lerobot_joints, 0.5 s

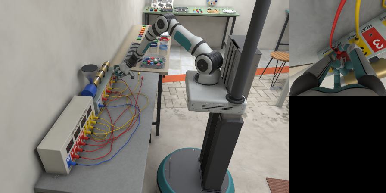R joints 41 59 85 -94 -30 58, 685 -370 47, 69 7 -72, 71 7 70, 37, tips 0 28 100, 15 -5 146, 15 20 106, -17 20 107, -9 -3 142. Torso joints 736. Base. Camera 290 1096 872, 9 -82 -56, -99 -11 0
{"j1.pos": 40.7, "j2.pos": 59.2, "j3.pos": 84.5, "j4.pos": -94.1, "j5.pos": -30.4, "j6.pos": 57.8, "grip.pos": 23, "thumb_x.pos": 0.0, "thumb_y.pos": 28.1, "thumb_z.pos": 100.2, "index_x.pos": 14.9, "index_y.pos": -4.9, "index_z.pos": 146.2, "middle_x.pos": 15.4, "middle_y.pos": 20.5, "middle_z.pos": 106.2, "ring_x.pos": -16.5, "ring_y.pos": 20.2, "ring_z.pos": 106.7, "little_x.pos": -9.2, "little_y.pos": -3.2, "little_z.pos": 141.8, "t1.pos": 736.2, "forward.pos": 0.0, "left.pos": 0.0, "turn_left.pos": 0.0}

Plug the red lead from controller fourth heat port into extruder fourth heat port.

{"j1.pos": 40.8, "j2.pos": 59.1, "j3.pos": 84.9, "j4.pos": -93.4, "j5.pos": -30.5, "j6.pos": 56.9, "grip.pos": 24, "thumb_x.pos": 0.0, "thumb_y.pos": 27.8, "thumb_z.pos": 100.2, "index_x.pos": -5.5, "index_y.pos": 1.9, "index_z.pos": 133.6, "middle_x.pos": 15.2, "middle_y.pos": 20.4, "middle_z.pos": 106.0, "ring_x.pos": -16.3, "ring_y.pos": 21.5, "ring_z.pos": 107.9, "little_x.pos": 5.6, "little_y.pos": -0.5, "little_z.pos": 131.9, "t1.pos": 736.2, "forward.pos": 0.1, "left.pos": 0.0, "turn_left.pos": 0.0}
